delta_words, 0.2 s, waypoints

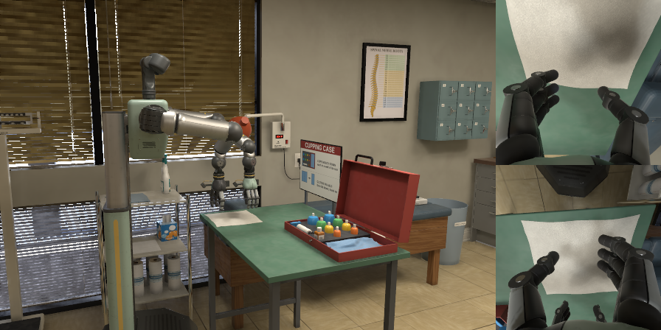R -156 550 2124, -1 100 2, -39 -2 92, 61, tips 0 -40 145, 23 39 147, 0 39 147, -23 38 147. L 7 555 2186, 0 100 2, -38 -2 93, 61, tips 0 40 145, 23 -39 147, 0 -39 147, -23 -39 147. Base. Camera 631, 0 15 99, 100 0 0

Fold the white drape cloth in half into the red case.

R left 1 down 11 away 2 open 1t500500500i500500500m500500500r500500500 L left 1 down 10 away 2 tipleft 1 open 1t500500500i500500500m500500500r500500500 B500500500
